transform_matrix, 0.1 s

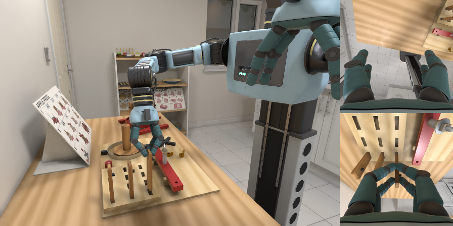R 513 -48 928, 8 29 -96, -98 20 -2, 0, tips 19 -7 130, 19 7 130, -19 12 131, -19 -10 132. L 410 292 1166, 0 0 -100, 0 -100 0, 112, tips 19 66 131, 19 -66 131, -19 -66 131, -19 66 131. Base. Camera 744 470 1212, -49 -82 -28, -86 51 0
right matrix: -0.183 -0.980 0.075 0.513 -0.938 0.197 0.286 -0.048 -0.296 -0.018 -0.955 0.928; gripper: 0.000; thumb: 0.019 -0.007 0.130; index: 0.019 0.007 0.130; middle: -0.019 0.012 0.131; ring: -0.019 -0.010 0.132
left matrix: 1.000 0.000 -0.002 0.410 0.000 -1.000 0.000 0.292 -0.002 0.000 -1.000 1.166; gripper: 0.112; thumb: 0.019 0.066 0.131; index: 0.019 -0.066 0.131; middle: -0.019 -0.066 0.131; ring: -0.019 0.066 0.131
base: 0.000 0.000 0.000

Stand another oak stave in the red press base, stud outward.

right matrix: -0.042 -0.989 0.139 0.481 -0.949 0.083 0.304 -0.096 -0.312 -0.119 -0.943 0.970; thumb: 0.019 -0.005 0.130; index: 0.019 0.004 0.129; middle: -0.019 0.006 0.129; ring: -0.019 -0.004 0.129
left matrix: 1.000 0.000 -0.002 0.410 0.000 -1.000 0.001 0.293 -0.002 -0.001 -1.000 1.166
